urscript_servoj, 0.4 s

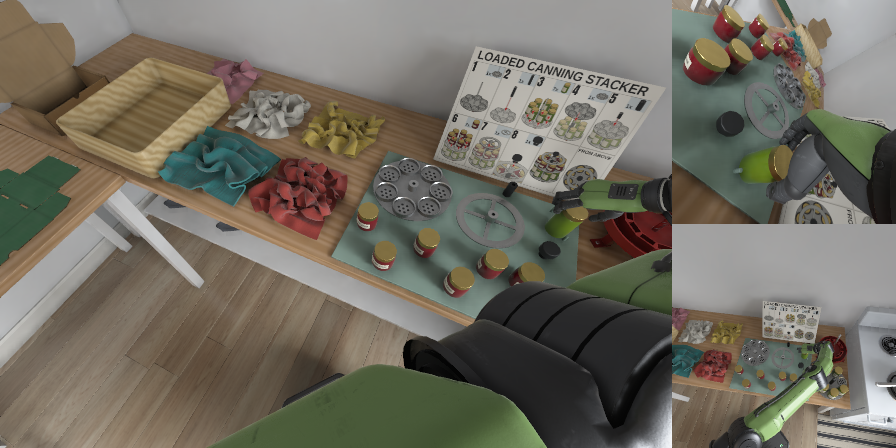R joints -51 82 41 59 38, 250 -711 91, 23 -27 -93, 76 65 0, 59, tips 15 10 124, 24 84 126, 6 84 125, -10 40 66. Torso joints 735. Base. Head -25 57. Camera 113 -30 677, 49 -23 -84, -42 -91 0
servoj([-0.8874, 1.4394, 0.7242, 1.0243, 0.6699])
rq_move(97)
set_thumb([0.015, 0.010, 0.124])
set_index([0.024, 0.084, 0.126])
set_middle([0.006, 0.084, 0.125])
set_ring([-0.010, 0.040, 0.066])
set_torso([0.735])
set_base([0.000, 0.000, 0.0000])
set_head([-0.4366, 0.9964])

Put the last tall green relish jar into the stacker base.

servoj([-0.8874, 1.4396, 0.7238, 1.0255, 0.6694])
rq_move(137)
set_thumb([0.015, 0.017, 0.124])
set_index([0.024, 0.076, 0.126])
set_middle([0.006, 0.076, 0.125])
set_ring([-0.010, 0.041, 0.065])
set_base([0.000, 0.000, -0.0003])
